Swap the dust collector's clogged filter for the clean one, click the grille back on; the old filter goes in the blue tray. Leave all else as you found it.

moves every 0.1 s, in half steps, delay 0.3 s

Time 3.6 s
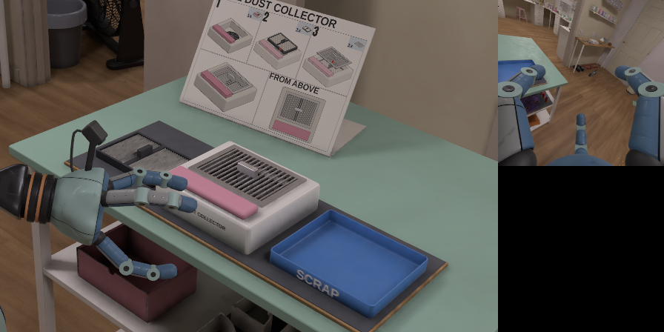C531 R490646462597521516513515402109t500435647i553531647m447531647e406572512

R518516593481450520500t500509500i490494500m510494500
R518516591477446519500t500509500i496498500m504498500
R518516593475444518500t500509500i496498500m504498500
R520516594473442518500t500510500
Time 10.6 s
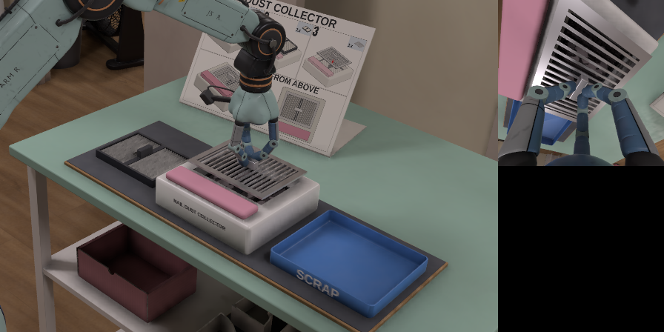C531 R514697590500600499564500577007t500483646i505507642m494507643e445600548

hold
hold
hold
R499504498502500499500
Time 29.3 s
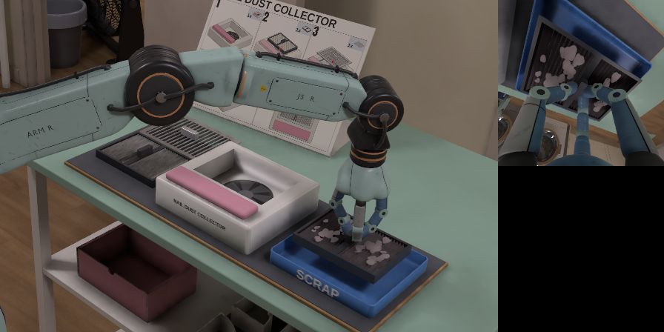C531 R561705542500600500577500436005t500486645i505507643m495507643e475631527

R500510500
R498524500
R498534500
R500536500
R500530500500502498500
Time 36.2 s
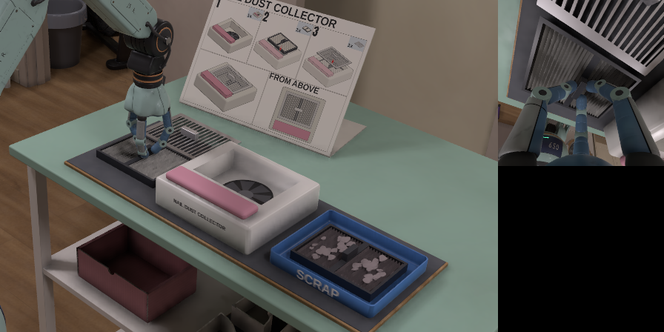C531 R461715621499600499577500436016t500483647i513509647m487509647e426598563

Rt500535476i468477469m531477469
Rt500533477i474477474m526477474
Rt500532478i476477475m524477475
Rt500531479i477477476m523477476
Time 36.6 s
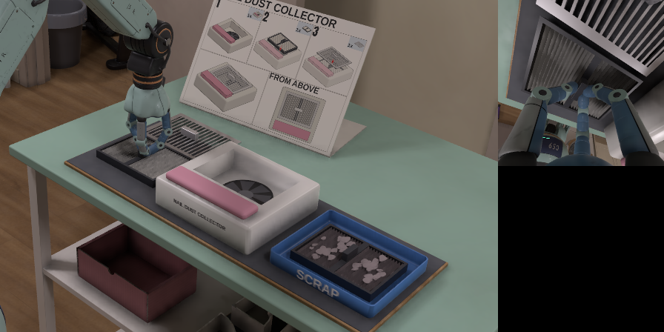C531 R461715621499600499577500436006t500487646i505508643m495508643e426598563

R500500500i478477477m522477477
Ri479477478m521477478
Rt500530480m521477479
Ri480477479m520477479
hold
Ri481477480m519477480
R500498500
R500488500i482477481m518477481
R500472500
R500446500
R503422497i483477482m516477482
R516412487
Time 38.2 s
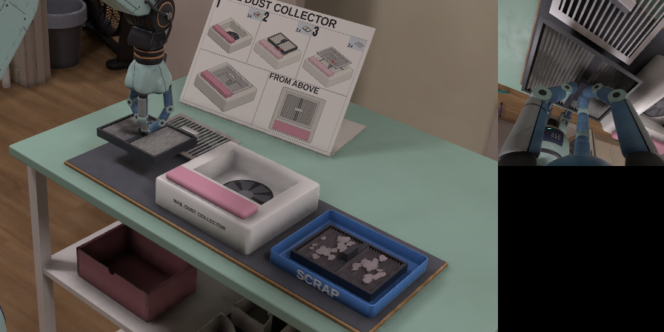C531 R463697619499600499577500436006t500486646i505508643m494508643e423590555

R587500441501500502500
R587502441501500502500
R587502441501500502500
R586502443502500500500
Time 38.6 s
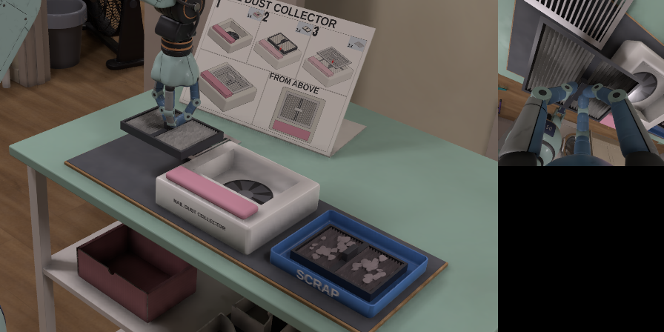C531 R480692608497600501577503436006t500486646i505508643m495508643e429590550

R586502445504500501500
R582502444
R570502452i476481477m524481477
R550506467500500500500
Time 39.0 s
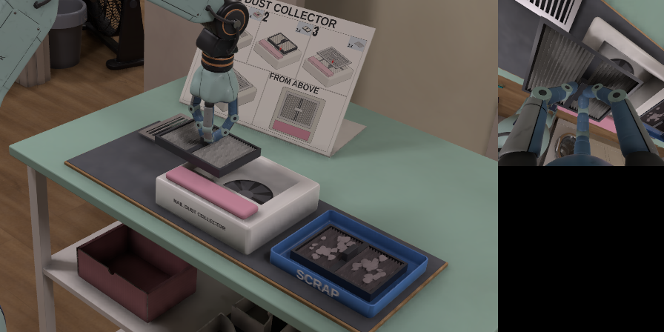C531 R499692596495600503577506436006t500486646i505508643m495508643e438594547

R527510482
R513508491
hold
hold
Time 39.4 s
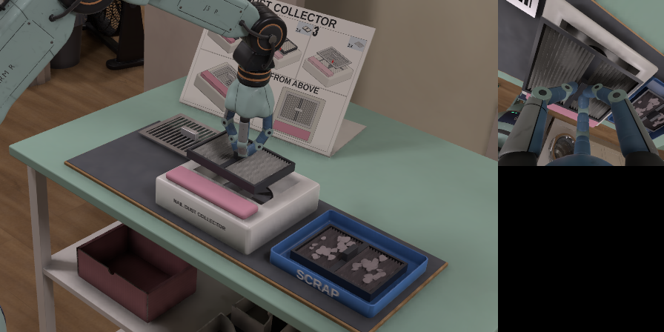C531 R512694587494600504577507436006t500486646i505508643m495508643e445598545

hold
hold
R502504507501500502500
R506508510505500505500
R506512510
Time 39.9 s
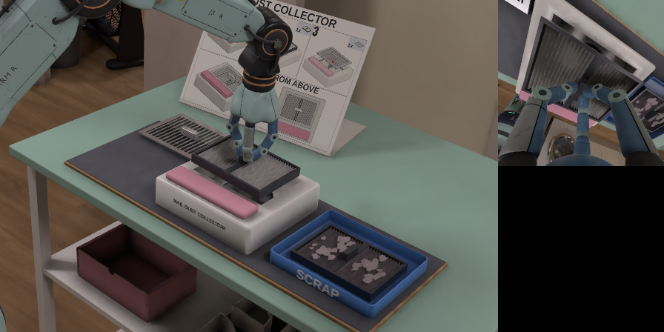C531 R513694586494600504577507436006t500486646i505508643m495508643e445598545

R504510507
R503510505
R502510500
R500510500
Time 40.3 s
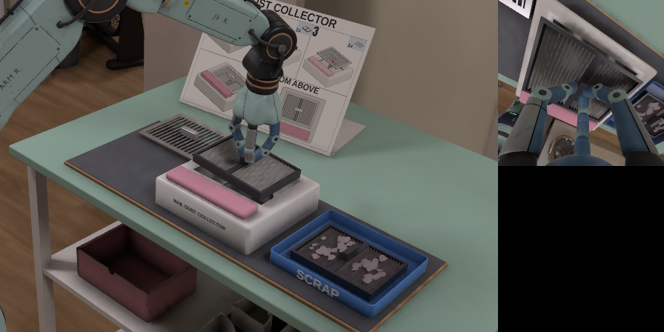C531 R514696588492599506577510436006t500486646i505508643m495508643e447601546

R500510500
R502510499
R505508497
R503508497
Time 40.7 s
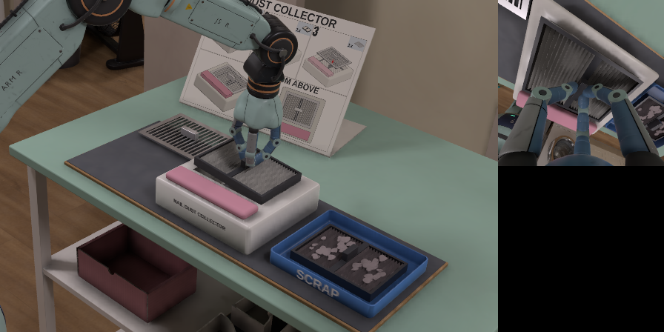C531 R514699588492599506577510436006t500486646i505508643m495508643e448602546

R500510498
R500512498
R500512498498500500500
R500514500497500495500
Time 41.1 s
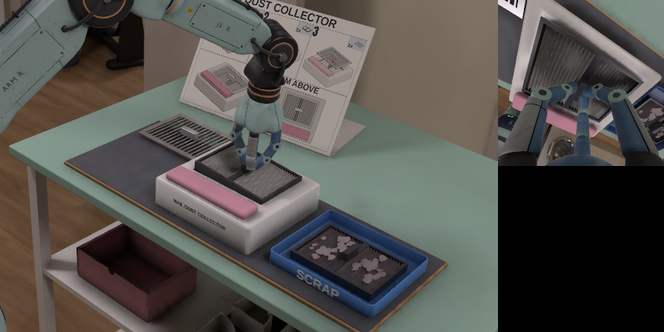C531 R515701588492599506577510437006t500486646i505508643m495508643e449603546

R500516502496500493500
R498520501493500494500
R498524501495500495500
R500524502
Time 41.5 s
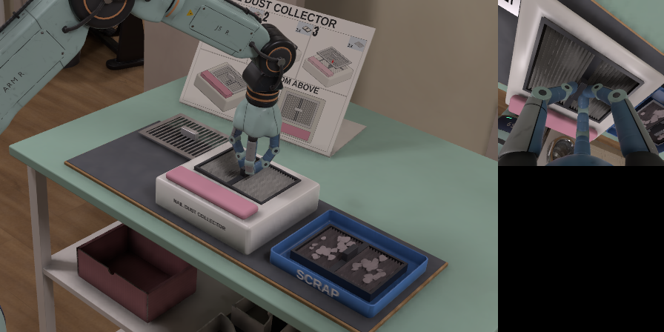C531 R514703588494600505577508436006t500486646i505508643m495508643e449603547

R500522500
R500518500
R500512500
R500506500
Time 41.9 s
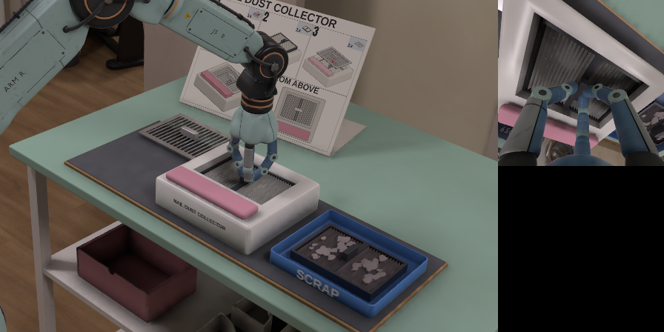C531 R514708588497600502577504436006t500486646i505508643m495508643e449604549

hold
hold
hold
hold
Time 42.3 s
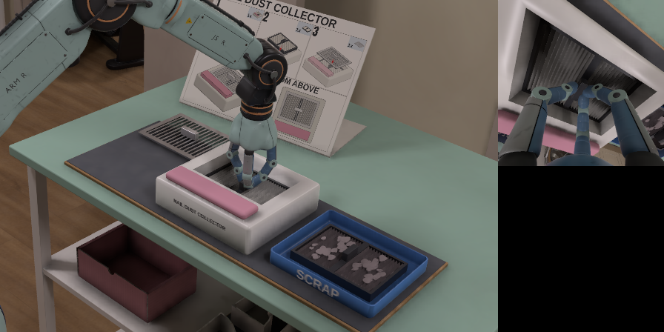C531 R514711588497600502577504436006t500486646i505508643m495508643e449605549

R500502500t500516492i487489490m513489490
Rt500499500i499500500m501500500
Rt500498500i502501500m498501500
Rt500496500i503502500m497502500
Rt500490500i510504501m490504501
Rt500477499i522509502m478509502
Rt500482499i522508502m478508502
Rt500490500
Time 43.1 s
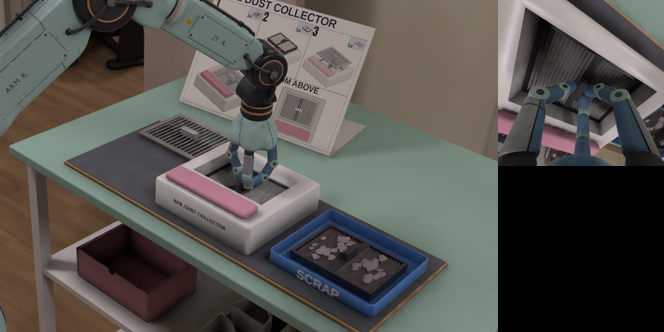C531 R514711588497600502577504436015t500481647i509511644m491511644e450605549

Ri507502501m493502501
hold
hold
hold
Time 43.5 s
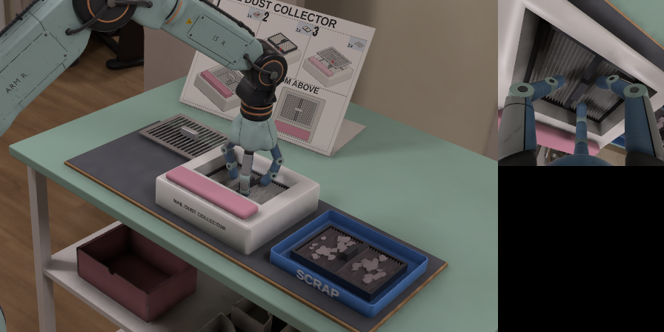C531 R514711588497600502577504436055t500464647i530518646m470518646e450605549

R500486500
R497470503498498500500
R490454516498490500500
R481446534500478500500
R471464557500462500500
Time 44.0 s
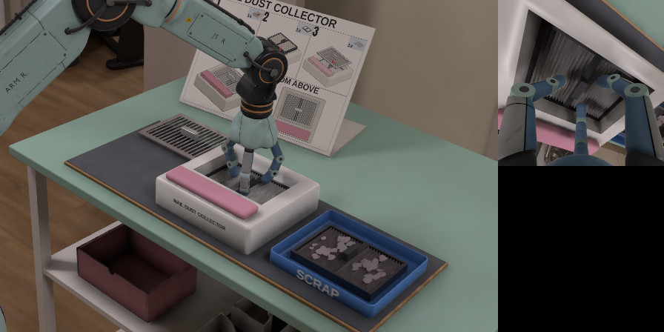C531 R514708588497600501577503437056t500464647i531518647m469518647e448604549

R464488569500448498500
R460500577500442498500
R460500578500440498500
R462500575500440498500
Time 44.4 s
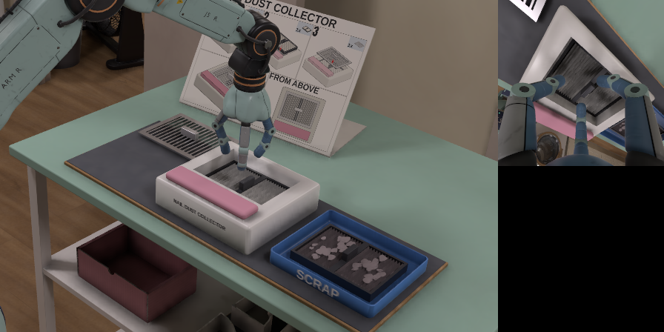C531 R508700599498600501591503460056t500464647i531518647m469518647e444602552

R462500577500440498500
R460500577500442500500
R461502575500442500500
R462500575502440499500
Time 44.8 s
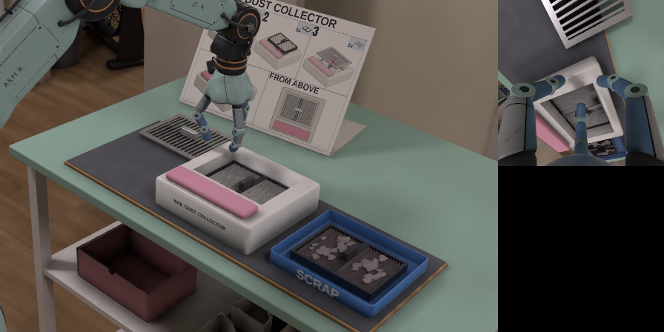C531 R500700616499600500600501505056t500464647i531518647m469518647e441606560

R462500577502440499500
R461500575500442498500
R461504575500444498500
R464524569500452498500
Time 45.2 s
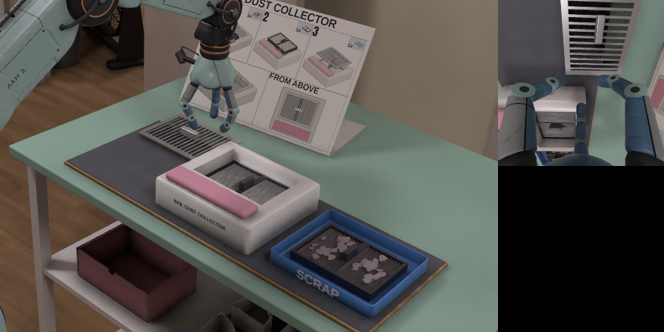C531 R491700633499600500588501548056t500464647i531518647m469518647e439612568

R471542559500466498500
R482544537502480500500
R494536515
R500520502
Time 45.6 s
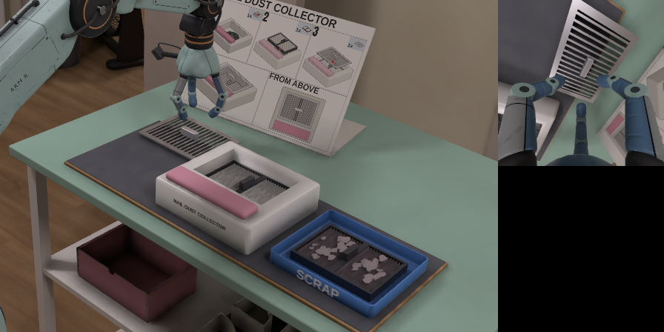C531 R483705648500600499565500576056t500464647i531518647m469518647e436622577

hold
hold
hold
hold
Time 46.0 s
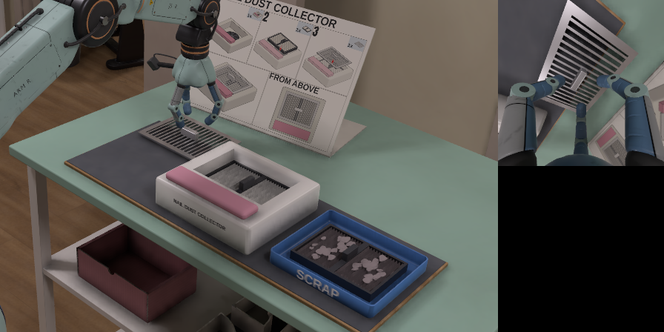C531 R482710650500600500563500578056t500464647i531518647m469518647e437624578

R500508500t500512500i490494500m510494500
R500516502498500500500
R500526502t500513500i489493500m510494500
R500532500498502500500t500513500i489493500m511494500
R499530498t500512500i489494500m510494500
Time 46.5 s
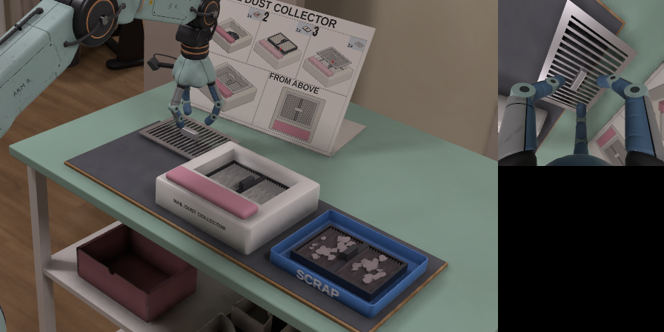C531 R482711650500600500563500578046t500470647i527516647m473516647e437625579

R498520500t500505498i494497498m505497498
R500510502t500514492i483490489m516490489
Rt500525483i473482476m528482477
Rt500531478i469479470m532479471
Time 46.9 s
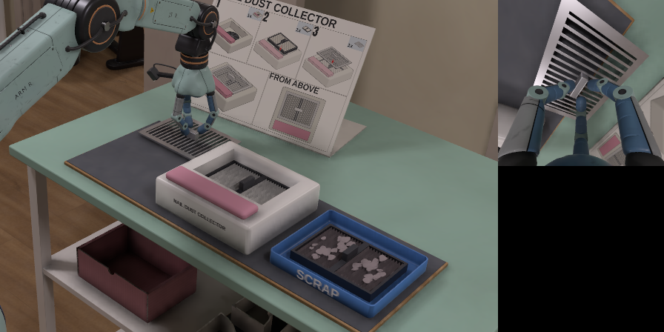C531 R482717649500600499564501577019t500483648i515510647m485510647e437628580

R500500500i477479477m524480478
Rt500532478i477478477m522479478
Ri477477477m522478478
Rt500531479
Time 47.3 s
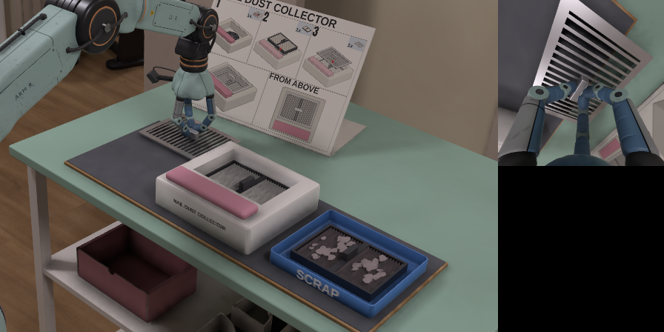C531 R482718650500600499564501577008t500485645i506508642m495509641e437628580

hold
Ri478476477m521477479
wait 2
R500486500
R500468500t500532478i479475477m519477479
R500440500
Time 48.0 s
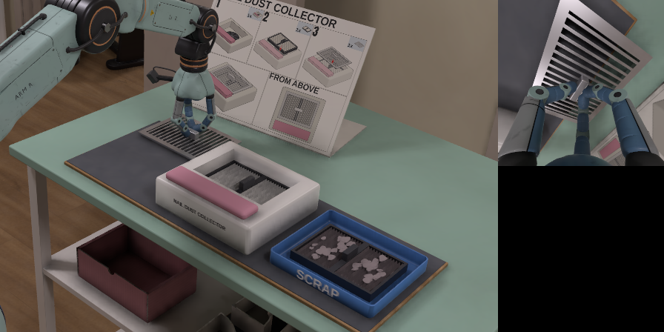C531 R482718650500600499564501577007t500484645i505508642m495508642e437628580

R501418494t500532477i480475477m519476479
R511412474
R525420451i481475478m518476480
R539452427
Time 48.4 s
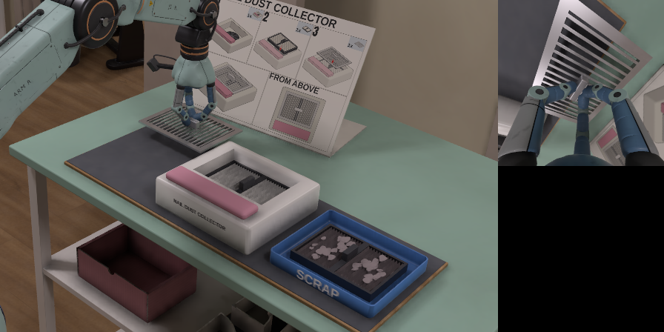C531 R482706649500600499564501577007t500484645i505508642m495508642e436623578

R547484411i482475479m517476481
R553498404
R554500402t500533476i483474479m516476481
R551500404
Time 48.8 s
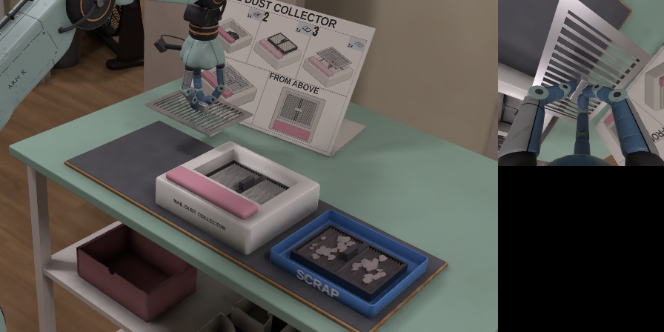C531 R490695635500600499564501577007t500484645i506507642m495507642e437611568

R552500402i484474480m515476482
R551500404
R551502406m514475483
R547502411
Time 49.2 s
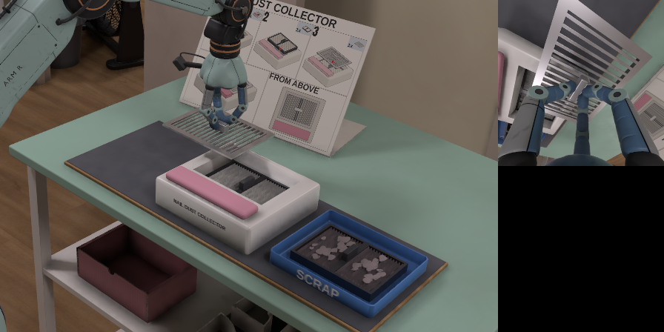C531 R502695614500600499564501577007t500484645i506507642m495507642e441604558

R543504418t500534475i485473481m513475483
R531510444
R516514469i486473481m512475484
R507510489498500500500
